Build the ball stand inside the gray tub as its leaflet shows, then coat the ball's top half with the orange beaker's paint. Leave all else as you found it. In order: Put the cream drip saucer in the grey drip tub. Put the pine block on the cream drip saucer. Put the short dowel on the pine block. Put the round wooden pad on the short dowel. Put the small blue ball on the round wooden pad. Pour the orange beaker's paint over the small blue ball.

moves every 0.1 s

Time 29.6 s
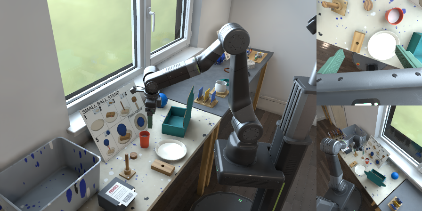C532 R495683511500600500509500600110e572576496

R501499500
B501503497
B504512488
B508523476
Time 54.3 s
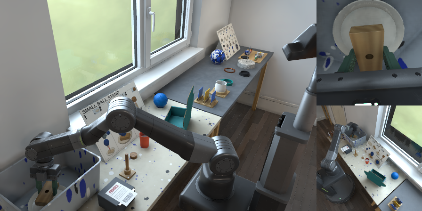C532 R387730438498597474600500492054e470630442

R501524500
R501516501
R501512501
R501506500
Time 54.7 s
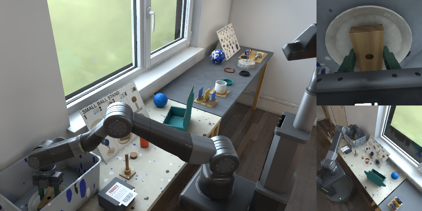C532 R387741438498597474600500492054e467635442

hold
hold
hold
R501499501500500500516
hold
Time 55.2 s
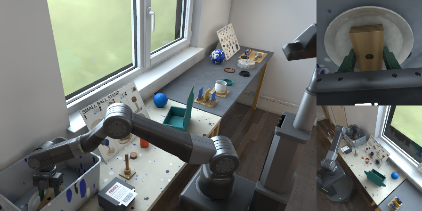C532 R387742438498597474600500491054e467635441

hold
hold
hold
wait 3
R501483500
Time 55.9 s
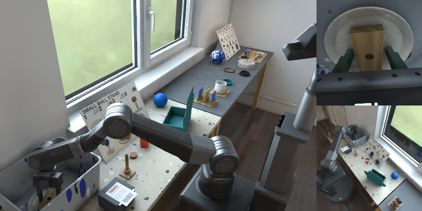C532 R387742438498597474600500491070e467636442

R502466500501500500497
R504452502501499500500
R508446504502498500500
R514444508503497500497
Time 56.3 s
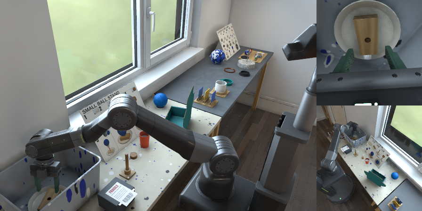C532 R388723439498597476600500493067e473624442

R521446511503497500494
R528451516503497500500
R535456519504496500496
R541464522504496499500
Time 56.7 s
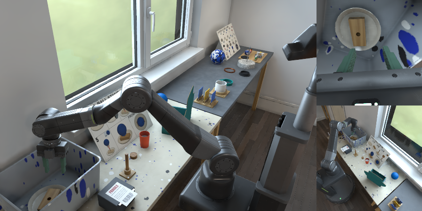C532 R398704444499598480600501497057e486607444

R545470525504496499495
R548477527504496500500
R551482527505495500496
R552487527505495499500
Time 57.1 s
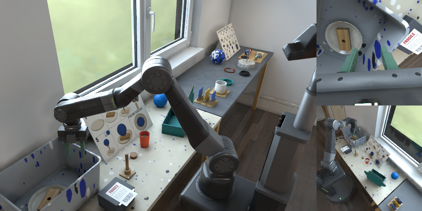C532 R418692455500599486600501503048e502591447

R552490529504496500496
R552494529504496500500
R552497529505496500497
R552501528504496500500
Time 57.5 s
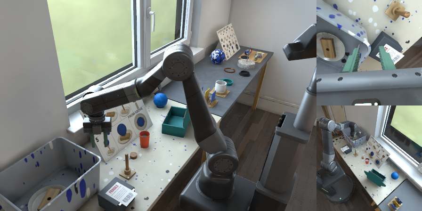C532 R440688468500600493599501510041e519581450

R552505528504496500497
R548516526504497500500
R540526522503497500500
R526530515502498500500
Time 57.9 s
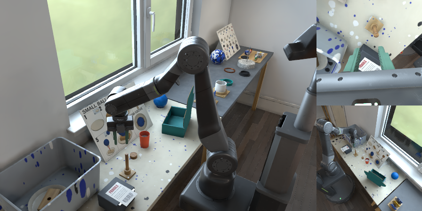C532 R463695480500600498599501516038e529577453

R513528507502499500500
R505517502
R501505500
hold
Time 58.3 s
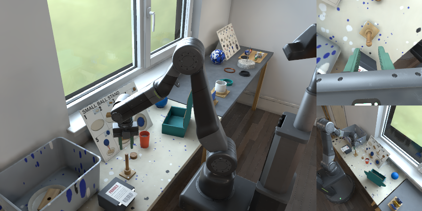C532 R467703482500600500599500517038e526579454

hold
hold
hold
R500500500
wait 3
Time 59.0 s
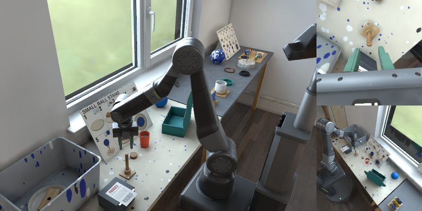C532 R466703482500600500599500517038e526579454

R501515500
R501531500
R500538501
R500536500
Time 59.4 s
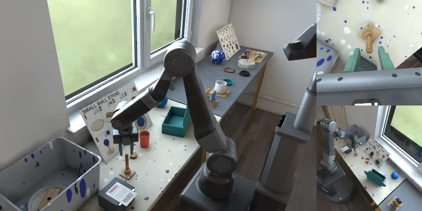C532 R466714483500600500599500517038e517583456

R501530500
R501522500
R501512500
hold
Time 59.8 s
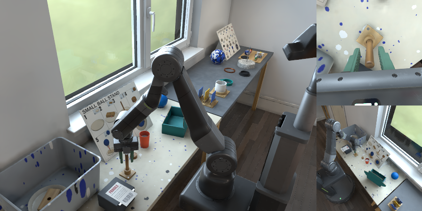C532 R466724483500600500599500517038e509587458

hold
R501499500500500500462
hold
hold
hold
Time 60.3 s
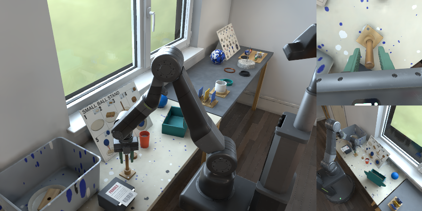C532 R466725483500600500599500517030e509587458

hold
hold
hold
hold
R501488500
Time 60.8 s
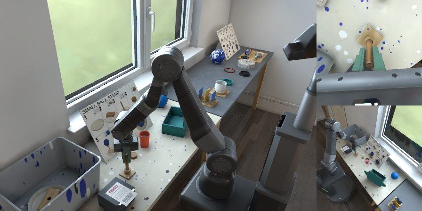C532 R466725483500600500599500517015e509587458

R501474500
R501460499
R499451499
R495444496
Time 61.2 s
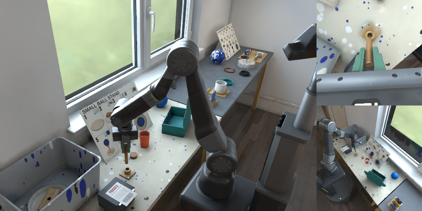C532 R466705482500600500599500517015e522581455

R489441493
R480444488
R471449483
R463458479
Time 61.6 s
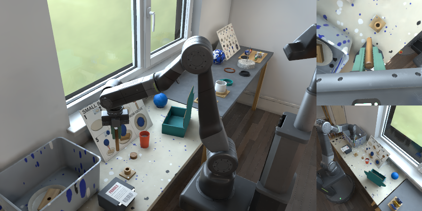C532 R455681476500600500599500517015e532576451

R456466475
R451476472
R448484470
R447491470
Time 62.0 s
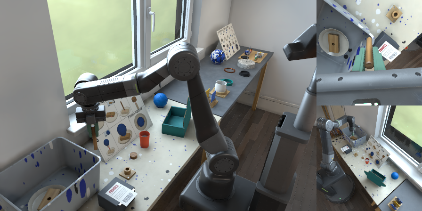C532 R433672464500600500599500517015e521581447

R447496470
R447501470
R448506470
R450514470
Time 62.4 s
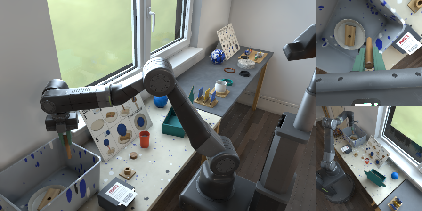C532 R412673452501600500599499517015e502592442

R452522472
R457532476
R463541479
R473549485
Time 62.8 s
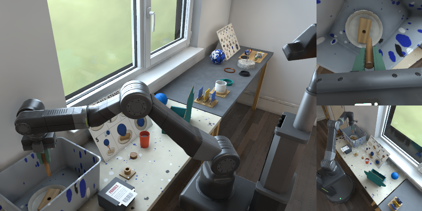C532 R391689440501600500599499517015e483610436

R482553490
R491547495
R497536498
R501519500
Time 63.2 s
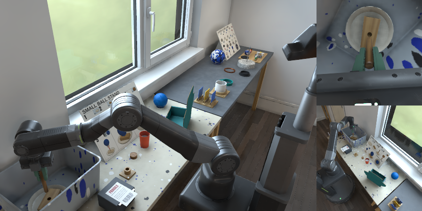C532 R387708437500600500599500517015e476621434

hold
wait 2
R501499500
hold
R501506501
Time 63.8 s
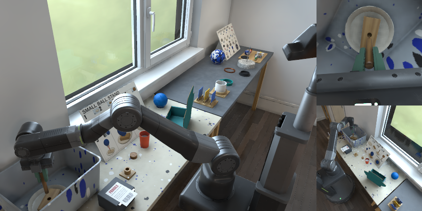C532 R387709437500600500599500517015e475621434

R501517502
R502522502
R502520501
R502515500
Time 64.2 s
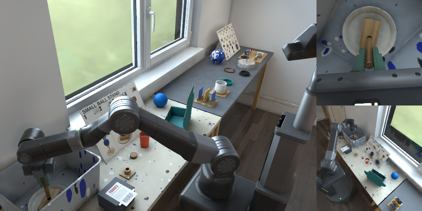C532 R387716438500600500599500517015e473624434

R501512500
R501511500
R501512500
R501509500
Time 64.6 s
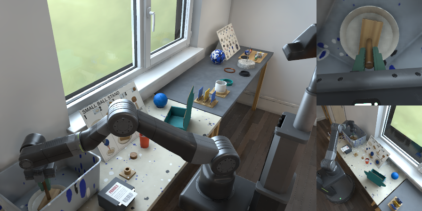C532 R387723438500600500599500517015e472627433

hold
R502500501
hold
hold
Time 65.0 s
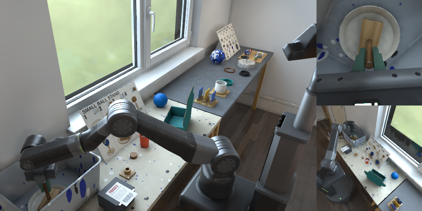C532 R387724438500600500599500517015e472627433

R501499500500500500521
hold
hold
hold
hold
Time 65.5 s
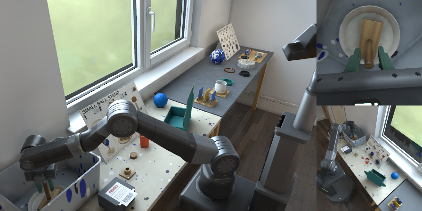C532 R387724438500600500599500517036e472627433

hold
hold
hold
hold
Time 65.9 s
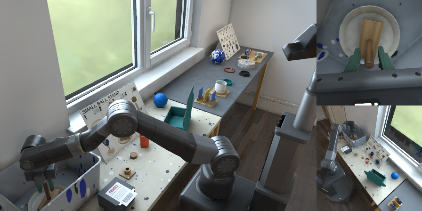C532 R387724438500600500599500517036e472627433

hold
R502498501
hold
hold
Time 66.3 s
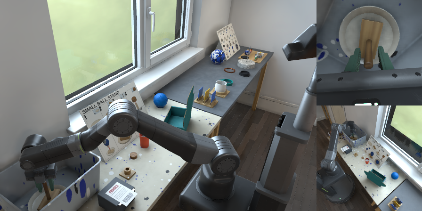C532 R387724438500600500599500517036e472627433

hold
hold
hold
R501483500
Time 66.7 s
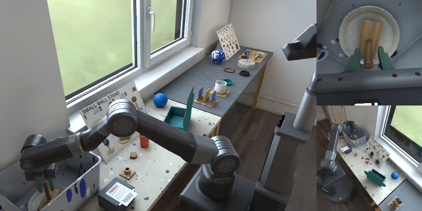C532 R387724438500600500599500517036e472627433

R502465500
R503451501
R506445504500500500503
R515446513
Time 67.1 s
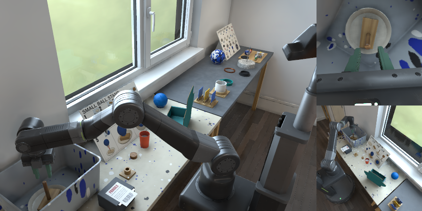C532 R388705439500600500599501517036e477618434

R525453522500500500505
R535465530
R540476535
R543484538
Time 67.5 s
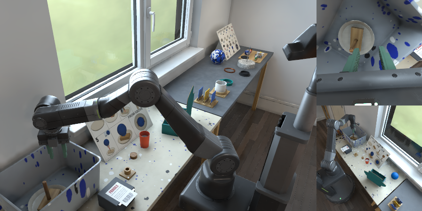C532 R402689451499600500599501517041e490602441

R545490539500500499505
R546495540
R545498540
R545500540
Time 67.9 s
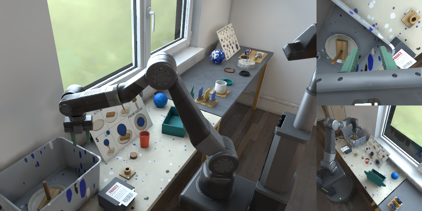C532 R423687471500600499599500517046e504590449

R545502539501500500505
R545505539
R545507539
R544510539
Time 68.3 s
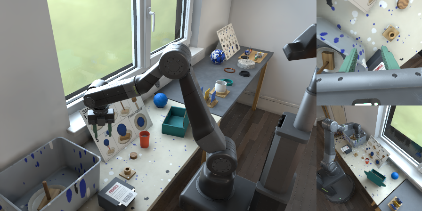C532 R443689488499600500599501517051e515584456

R544514538500500500505
R542519537
R540525535
R537532532
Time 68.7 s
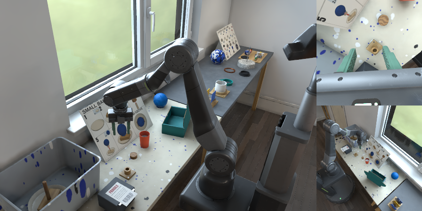C532 R459698502499600499599501517056e521582463

R533538528501500499504
R525546522
R518549515
R511543508
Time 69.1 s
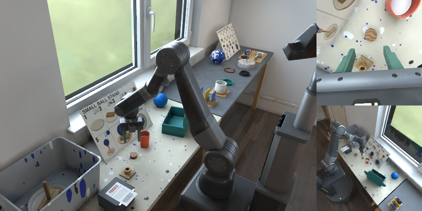C532 R471720513500600500599500517060e514587472

R505533503
R502518501
R501505500
hold
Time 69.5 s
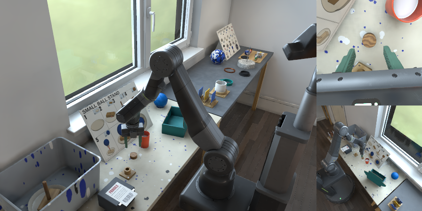C532 R471727514500600500599500517060e509592476

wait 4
R500500499
hold
hold
hold
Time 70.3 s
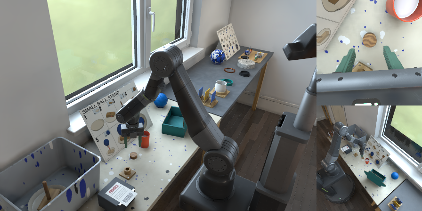C532 R471727513500600500599500517060e509592476

R501512501
R502525501
R501531501
R501529500
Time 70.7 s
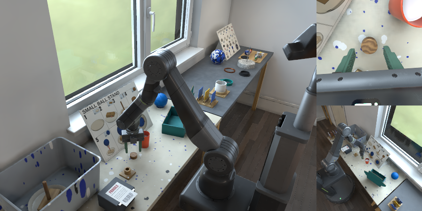C532 R471738514500600500599500517060e503597479

R501524500
R501518500
R501510500
hold
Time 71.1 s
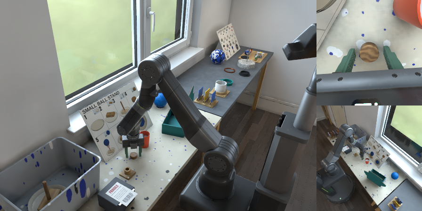C532 R472745514500600500599500517060e498603482

R501499499
R500499499500500500460
R500499500500500500460
R501499500500500500460
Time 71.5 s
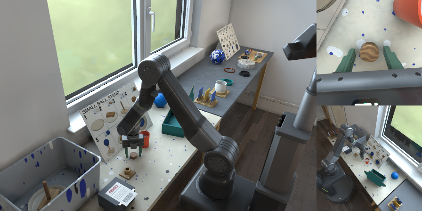C532 R471744514500600500599500517060e498603482

hold
hold
R500500499500500500460
R500500499500500500490
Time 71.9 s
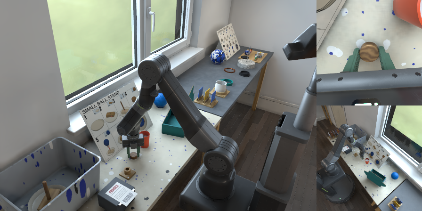C532 R471744514500600500599500517039e498603482

R500500500500500501490
R501500500500500501490
hold
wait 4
R501488499
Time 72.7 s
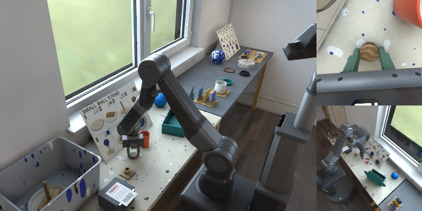C532 R471744514500600500599500517039e498602482

R500475499
R498461497
R495452495
R489447489
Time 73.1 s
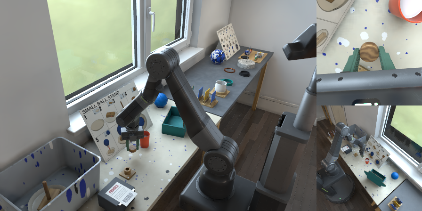C532 R470729513499600500599501517039e507593476

R482446483
R475449477
R470455473
R466462468
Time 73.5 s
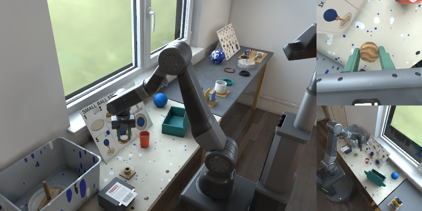C532 R460707503500600501599500517039e516585465

R463467465
R460472463
R458478462
R457483461
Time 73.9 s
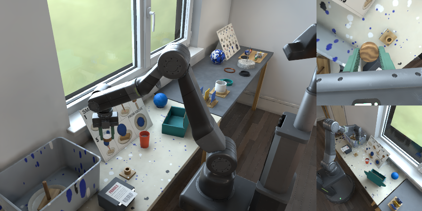C532 R442694487500600501599500517039e514585457

R456485460
R456488459
R456490459
R456493459
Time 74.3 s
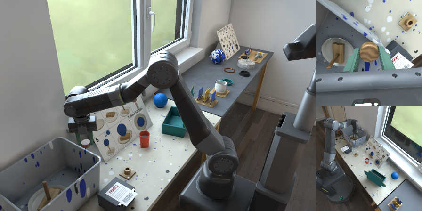C532 R422689469500600501599500517039e504590449

R456494459
R456496459
R456498460
R456502460
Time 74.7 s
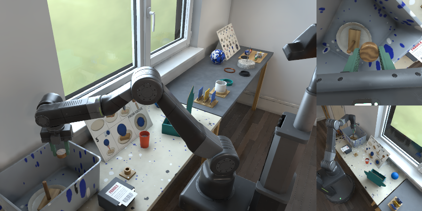C532 R402687451500600501599500517039e490602441

R459507462
R469515472
R482519484
R493513493
